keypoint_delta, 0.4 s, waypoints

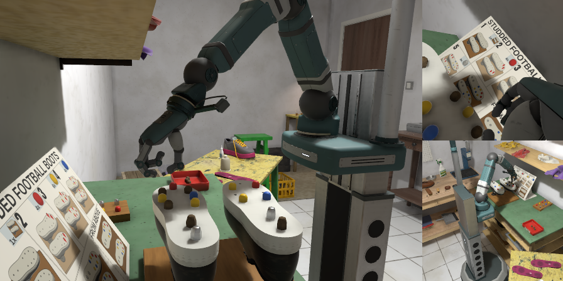R -100 192 594, 2 100 -3, -79 0 -61, 13, tips 17 27 106, 18 66 108, 7 43 74. Base. Camera 409, 0 19 98, 100 -1 0

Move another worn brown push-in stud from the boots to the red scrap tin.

R496543507511499482507500487t500500500i500500500m500501499 B500500500
